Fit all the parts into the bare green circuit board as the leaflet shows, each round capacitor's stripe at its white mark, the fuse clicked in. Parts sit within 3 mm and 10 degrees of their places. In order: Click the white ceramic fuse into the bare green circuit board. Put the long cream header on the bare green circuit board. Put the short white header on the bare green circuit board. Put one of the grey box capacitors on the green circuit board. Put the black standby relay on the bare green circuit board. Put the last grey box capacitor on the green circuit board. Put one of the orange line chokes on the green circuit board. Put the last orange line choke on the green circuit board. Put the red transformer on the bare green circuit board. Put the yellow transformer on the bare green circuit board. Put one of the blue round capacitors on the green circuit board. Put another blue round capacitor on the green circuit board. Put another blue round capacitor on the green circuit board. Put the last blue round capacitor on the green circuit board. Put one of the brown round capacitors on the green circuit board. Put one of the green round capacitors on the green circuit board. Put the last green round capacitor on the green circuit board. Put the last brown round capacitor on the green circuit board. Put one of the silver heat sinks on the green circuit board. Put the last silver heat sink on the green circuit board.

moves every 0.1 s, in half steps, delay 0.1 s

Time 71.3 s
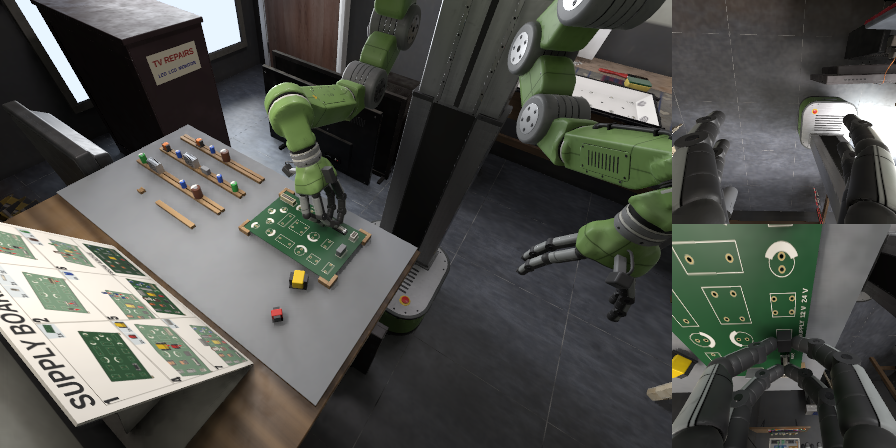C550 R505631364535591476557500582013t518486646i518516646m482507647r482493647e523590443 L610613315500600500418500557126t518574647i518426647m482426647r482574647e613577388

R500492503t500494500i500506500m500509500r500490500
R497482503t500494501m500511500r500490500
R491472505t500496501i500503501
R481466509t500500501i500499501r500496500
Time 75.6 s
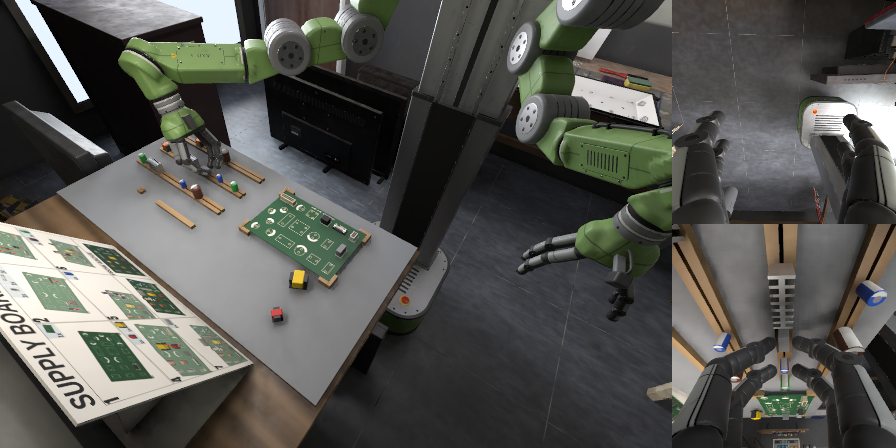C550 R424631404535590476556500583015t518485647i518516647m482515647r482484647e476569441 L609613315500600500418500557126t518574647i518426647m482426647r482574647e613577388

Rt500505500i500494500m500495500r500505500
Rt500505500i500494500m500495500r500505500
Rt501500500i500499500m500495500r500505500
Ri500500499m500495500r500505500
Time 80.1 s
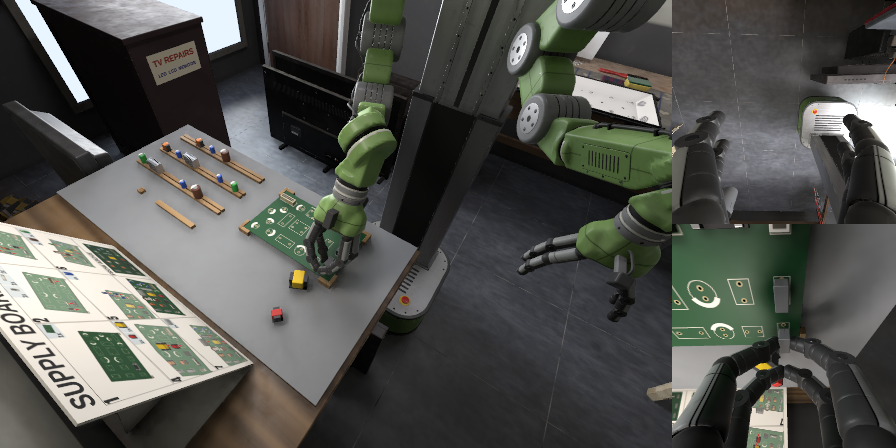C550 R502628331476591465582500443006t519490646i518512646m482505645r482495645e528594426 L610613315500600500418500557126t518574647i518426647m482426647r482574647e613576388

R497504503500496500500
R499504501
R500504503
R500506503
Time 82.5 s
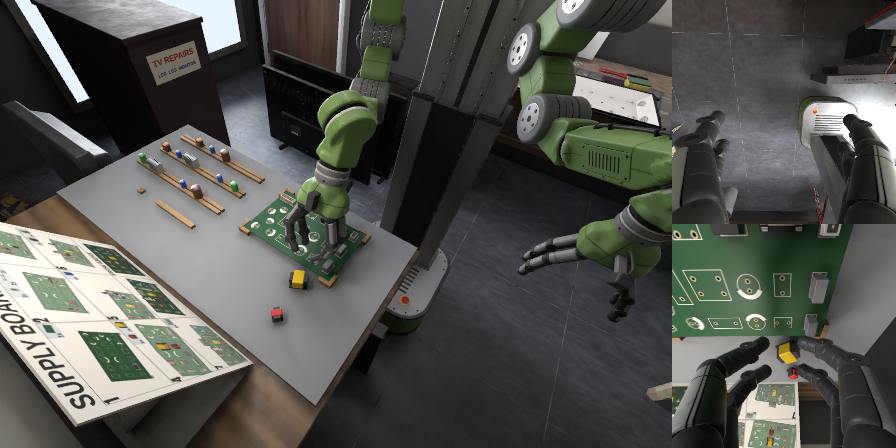C550 R492623339478592467583500445031t519477647i518524646m482523647r482477646e525593428 L610613315500600500418500557126t518574647i518426647m482426647r482574647e613576388

R396500585510502493500e470490527
R390500590510500493500e468488524
R387500593510500493500e464486516
R386502594512502495500
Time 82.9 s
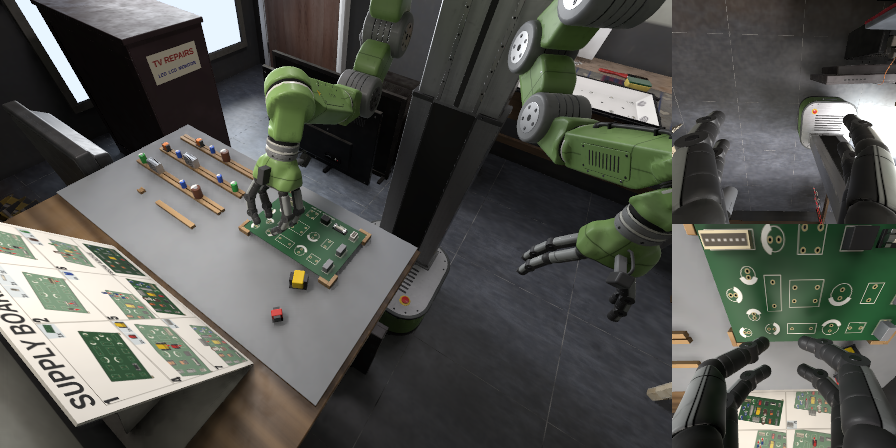C550 R470623356483595473583499445031t519477647i518524646m482523647r482476646e519591434 L610613315500600500418500557126t518574647i518426647m482426647r482574647e613576388

R386500594512502495500
R386500594513502494500
R384500593513500494500
R384500593512500495500
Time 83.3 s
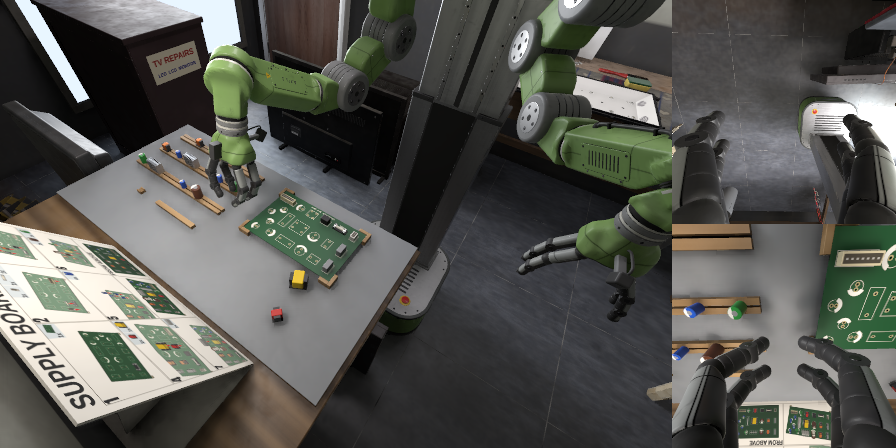C550 R446624376488597481583499444031t519477647i518524646m482523647r482476646e510588436 L610613315500600500418500557126t518574647i518426647m482426647r482574647e613576388

R386500594512502495500
R386500594512502495500
R386500594512500495500
R386498594512500495500
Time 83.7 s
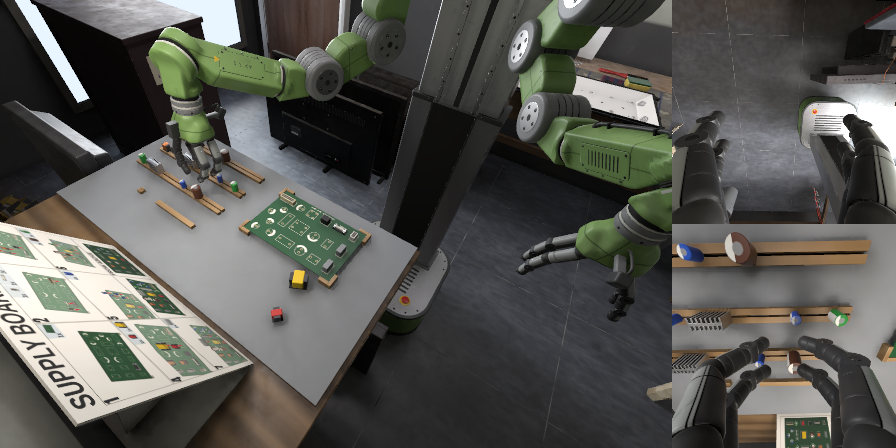C550 R421624396493599488583499444031t519477647i518524646m482523647r482476646e495582437 L610613315500600500418500557126t518574647i518426647m482426647r482574647e613576388

R389498592512502495500
R395498586510502496500
R402498580509500498500
R420498566509500498500
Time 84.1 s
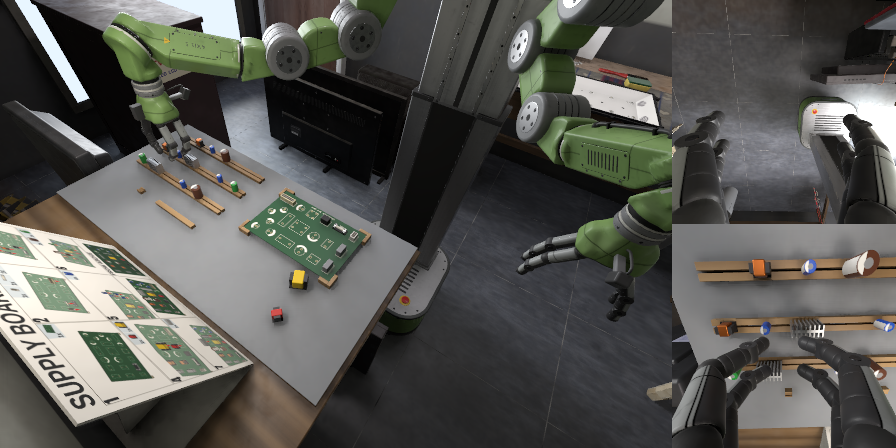C550 R398625415499600496583499444031t519477647i518524646m482523647r482476646e475571439 L609613316500600500418500557126t518574647i518426647m482426647r482574647e613576388

R439498552507502499500
R461500532
R478502517503500503500
R491504508
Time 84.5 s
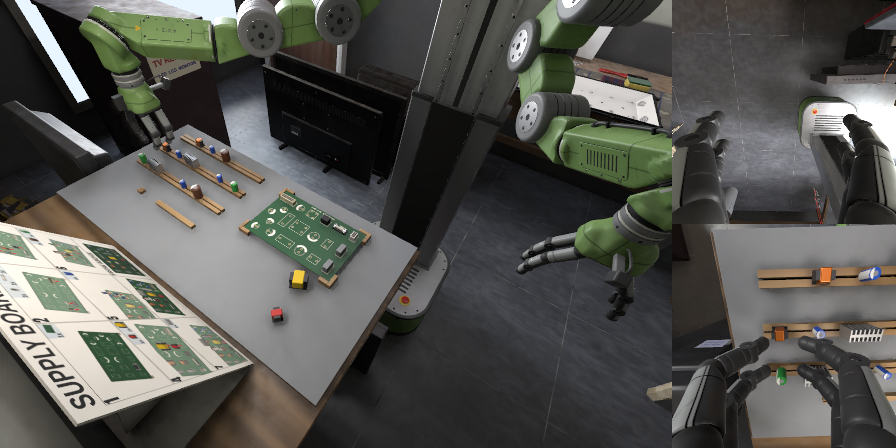C550 R386625425501600499582499443031t519477647i518524646m482523647r482476646e462560442 L609613316500600500418500557126t518574647i518426647m482426647r482574647e613576388

R499504501501500501500
R501504499
hold
hold
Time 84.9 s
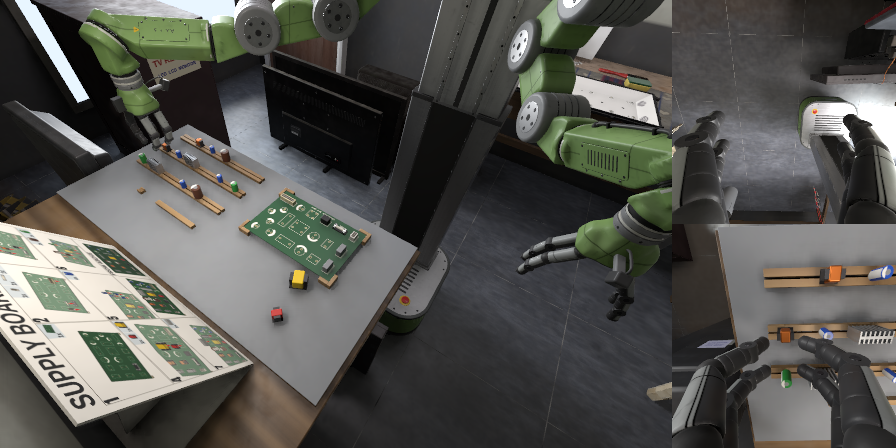C550 R385627425500600500582500443031t519477647i518524646m482523647r482476646e460559442 L609613316500600500418500557126t518574647i518426647m482426647r482574647e613576388

hold
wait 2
R506496500
R507496499
hold
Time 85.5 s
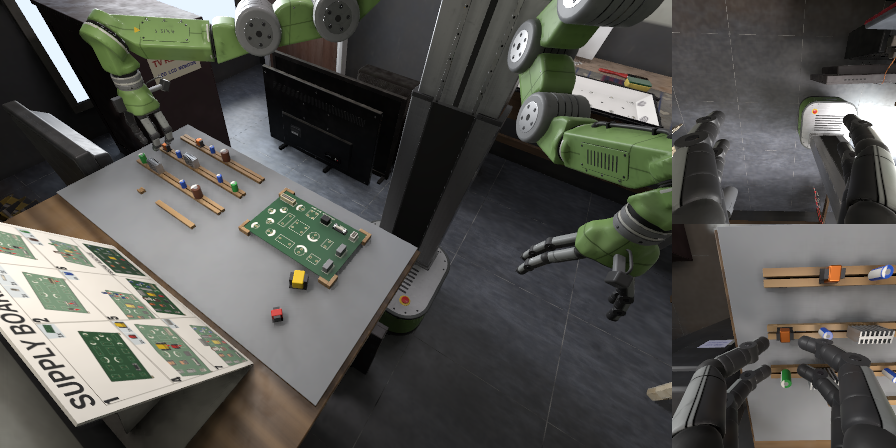C550 R385627425500600500582500443031t519477647i518524646m482523647r482476646e461560442 L609613316500600500418500557126t518574647i518426647m482426647r482574647e613576388

hold
hold
R503508500
R503518500
R506522500
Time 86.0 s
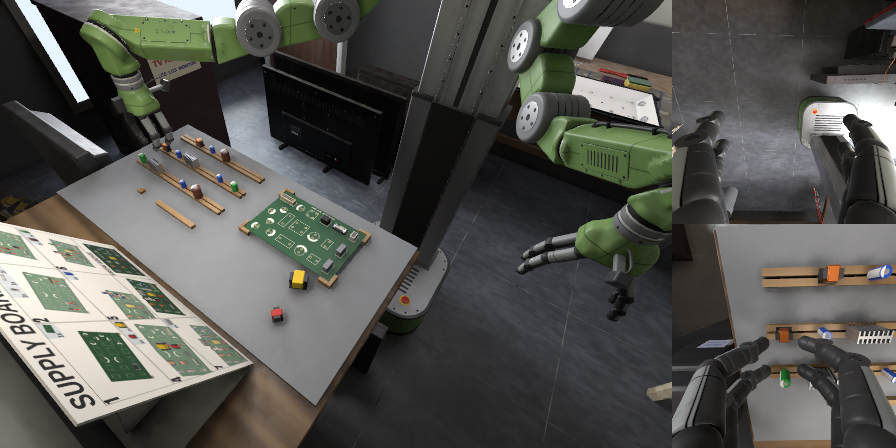C550 R385627425500600500582500443031t519477647i518524646m482523647r482476646e461560442 L609613316500600500418500557126t518574647i518426647m482426647r482574647e613576388

R503520500t500503500i500498500m500497500r500502500
R503516500t500509500i500492500m500491500r500508500
R503506500t500512500i500488500m500488500r500511500
R504502502t500505500i500489500m500495500r500511500
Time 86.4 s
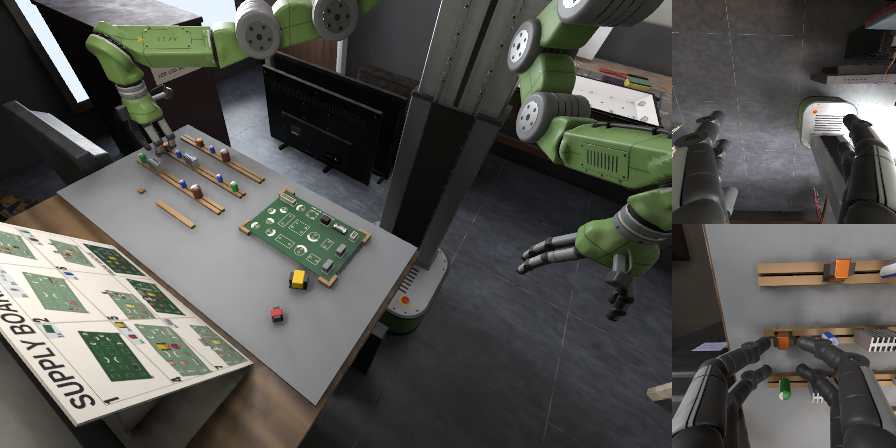C550 R386632425500600500582500443026t519480647i518522646m482521647r482478646e461561441 L609613316500600500418500557126t518574647i518426647m482426647r482574647e613576388

Rt500500499i500501500m500494500r500505500
Rt500503499i500496499m500498500r500501500
Rt500513496i500485494m500487495r500510496
Rt500520492i500473488m500477488r500521489
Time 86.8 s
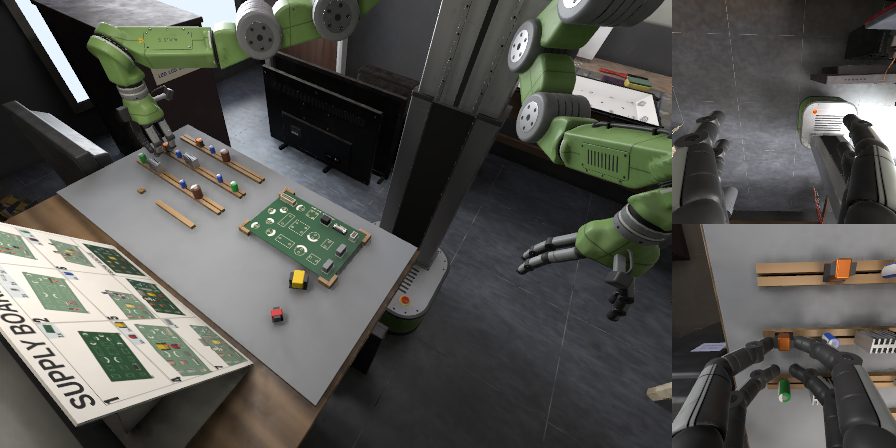C550 R386632425500600500582500443020t519483647i518519647m482512647r482487646e461561442 L610613316500600500418500557126t518574647i518426647m482426647r482574647e613576388

R503496500t500525488i500465482m500472483r500528484
R504490499t500523489i500467483m500479488r500521488
R504480499t500521490i500469484m500481489r500519489
R512464495500504500500t500520490i500470485m500482490r500518490
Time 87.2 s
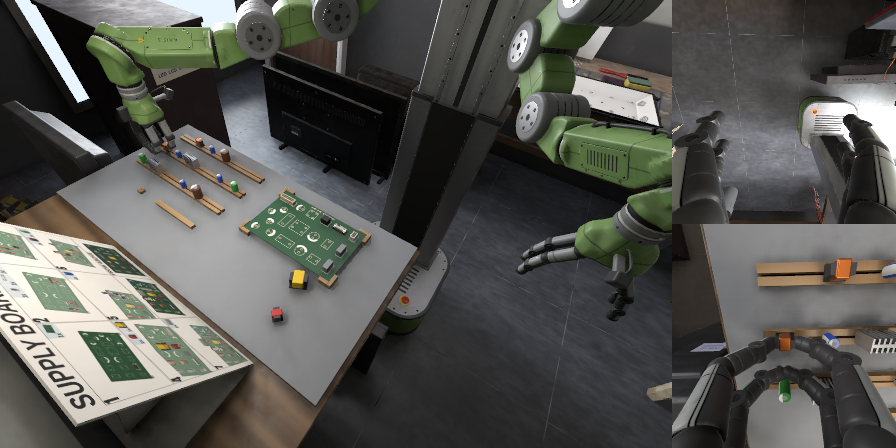C550 R386632425500600500582500443016t519486647i518517647m482504643r482494643e461561442 L609613316500600500418500557126t518574647i518426647m482426647r482574647e613576388

R520450490500508500500t500520491i500470486m500483491r500517491
R537452478500514500500t500519491i500471486
R554464465500520500500m500484491r500516491
R576480450499530499500
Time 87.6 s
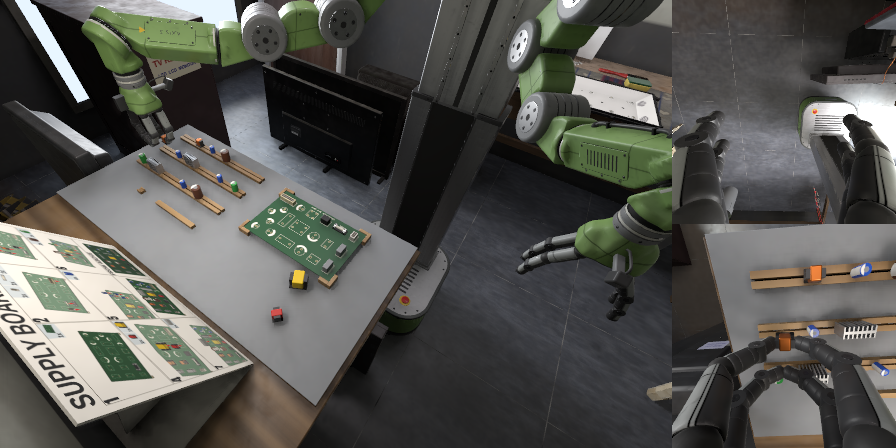C550 R389624422499600500579500439016t519486647i518517647m482505643r482494643e465563441 L609613316500600500418500557126t518574647i518426647m482426647r482574647e613576388

R593492439500538497500
R607498431500542497500
R615500424501546499500
R619500423500548497500
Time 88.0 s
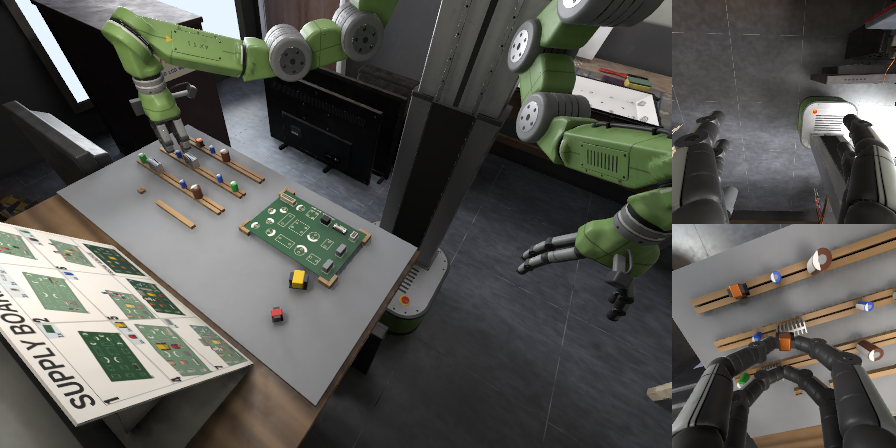C550 R407621410499600500561500421016t519486647i518517647m482505643r482494643e479573437 L609613316500600500418500557126t518574647i518426647m482426647r482574647e613576388

R619500423500548497500
R619500426500546497500
R619500426500546497500
R620500424500548497500
